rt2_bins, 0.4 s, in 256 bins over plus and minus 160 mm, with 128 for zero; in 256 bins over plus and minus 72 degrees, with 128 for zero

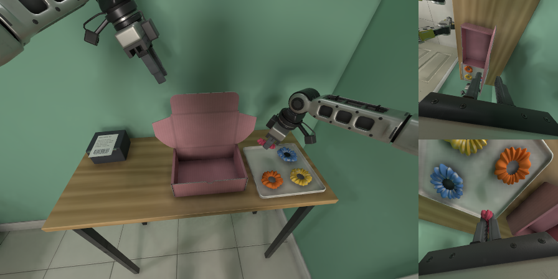R 538 -288 88, 20 19 -96, -69 72 0, 5. L 581 49 348, -1 -38 -93, 100 -4 0, 30. Base. Camera 122 -12 529, 73 -11 -68, -14 -99 0

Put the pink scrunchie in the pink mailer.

0 100 134 147 127 130 105 239 128 128 128 128 128 128 184 128 128 128
